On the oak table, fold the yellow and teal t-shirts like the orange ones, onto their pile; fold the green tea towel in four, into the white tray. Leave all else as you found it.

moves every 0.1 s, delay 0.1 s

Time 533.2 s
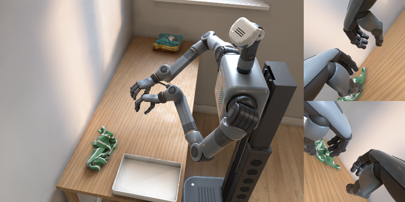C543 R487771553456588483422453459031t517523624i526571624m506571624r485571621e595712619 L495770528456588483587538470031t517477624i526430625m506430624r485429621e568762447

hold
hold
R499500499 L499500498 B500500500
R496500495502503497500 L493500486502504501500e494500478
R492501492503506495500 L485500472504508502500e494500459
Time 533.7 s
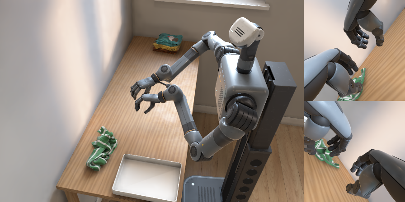C543 R487771553456588484421454460031t517523624i526571624m506571624r485571621e596712619 L495770528456588484587538469031t517477624i526430625m506430624r485429621e567762447

R488501491504507493500 L480500464504509502500e499500454
R488502489505507493500t500499500i500501500m500501500 L481500464504509502500t500501500i500499500m500499500r500499500e503498456
R488502491505507493500 L482500467505509503500e504496457
R488503491505507493500r500501500 L482500469505509503500e504493458
R486503491505507493500 L482500469504509502500e504491460
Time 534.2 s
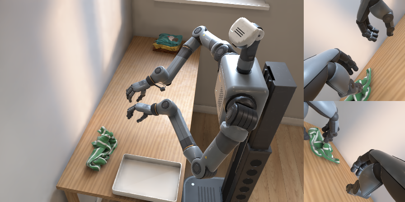C543 R481772549466594496411467468033t517522624i526571624m506572624r485571621e580703617 L485771510450587499579545458032t517477624i526429625m506429624r485429621e567761424

R484502489504506493500 L481500469504508502500t500501500m500499500e504489464
R484502488503504494500 L481502469503506504500e505489468
R483502489502503495500 L481503469501505505500i500499500r500499500e505490473
R482502490500501496500 L481506471500504506500
R481502490499500496500 L481510473500503506500t500501500
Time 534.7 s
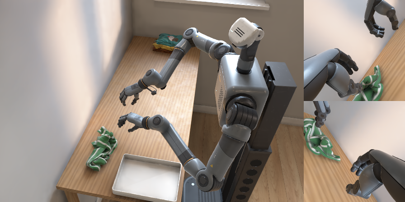C543 R472774543477597504406479474033t517522624i526572624m506572624r485572621e566703611 L474771494445583510570552451034t517478624i526428625m506428624r485428621e569756406

R479502489499500496500 L480513473499502506500
R477502488499500496500 L479515472499502507500
R476503488500500496500 L479517473500502507500
R477502488500500497500e478498482 L481517475500502506500
R486501493499500498500 L489510485
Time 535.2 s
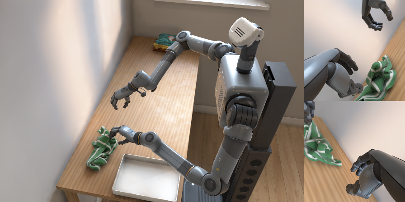C543 R461775537485599503404487474033t517522624i526572624m506572624r485572621e555704603 L463779479436576511561560447035t516479624i526428625m506428624r485427621e575756402

R496500498 L497504495500501501500
hold
hold
hold
hold
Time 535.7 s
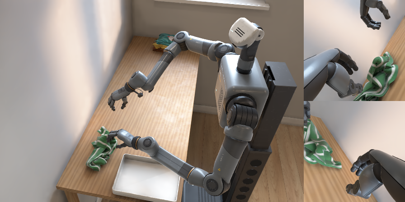C543 R458775536486599502404487474033t517522624i526572624m506572624r485572621e551703600 L461781477434574512559561446035t516479624i526428625m506428624r485427621e576757403

L499501504503494499500
L498501508506489497500
L498502509507487497500
L497503509508487497500t500499500i500501500r500501500
L495506508508487497500
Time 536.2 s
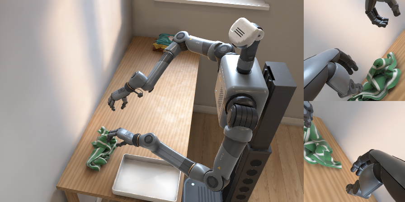C543 R458775536486599502404487474033t517522624i526572624m506572624r485572621e551703600 L460781480436576509568562462035t516479624i526428625m506428624r485428621e579762411

L494506507508487497500
L493507506508487497500m500501500e502506530
L493507507507488497500e496502523
L492508507506489497500e490499515
L491510506504489497500e486497510
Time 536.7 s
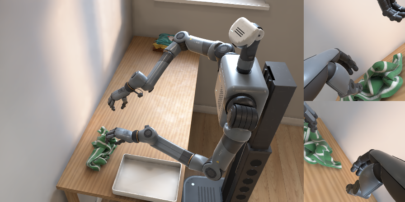C543 R458775536486599502404487474033t517522624i526572624m506572624r485572621e551703600 L456786483439579505578561490033t517478624i526429625m506429624r485428621e579767429

L489512505502490497500e481495508
L487514504500491498500t500499500i500501500r500501500e479494508
L486517505500491498500e477493509
L486518505500492498500e477492509
L491511502500495498500e485494506
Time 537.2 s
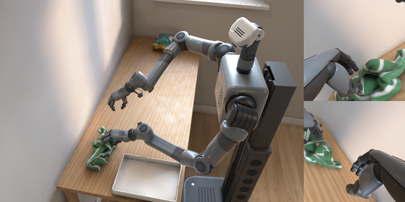C543 R458775535486599502404487474033t517522624i526572624m506572624r485572621e551703600 L450793486442581497581558505032t517477624i526429625m506429624r485429621e570764433

hold
L501499500500500500500
L501499500
hold
L499500500
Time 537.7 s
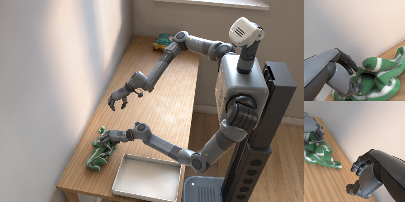C543 R458775536486599502404487474033t517522624i526572624m506572624r485572621e551703600 L448795486443582495582557507032t517477624i526430625m506429624r485429621e566763435

L496501500
L493501500e490495498
L491500500e487494496
L490500500e488494497
L491501500e489494498
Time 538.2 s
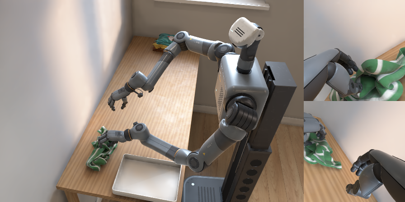C543 R458776536486599502404487474033t517522624i526572624m506572624r485572621e551703600 L444795486443582495582557507032t517477624i526430625m506429624r485429621e561760434

L492501500e490494498
L495500499
hold
hold
L500500500
hold
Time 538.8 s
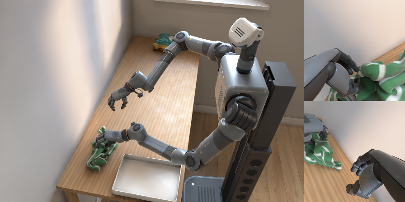C543 R458775536486599502404487474033t517522624i526572624m506572624r485572621e551703600 L442796486443582495582557507032t517477624i526430625m506429624r485429621e559759433

hold
Lt500497500i500503500m500503500r500503500
Lm500501500r501506500
Lt501488497i499507498m500503499
Lt500499500i500502500m500501500r500501500
Lt501493499i500505499m500503500r500503500
Lt500503502i500499501m500501501r500501500
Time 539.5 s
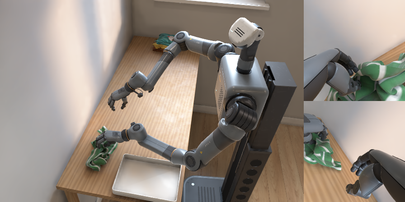C543 R458775536486599502404487474033t517522624i526572624m506572624r485572621e551703600 L442796486443582495582557507020t517470622i525435624m506431624r486435621e559759433

Lt500499500i500501500r500503500
Lt501488497i499507499m500504499r500504500
Lt500498500i500502500m500503500r500502500
Lt500500501i500502501m500505500r500501500
Lt500501500i500501500m500501500r500503500
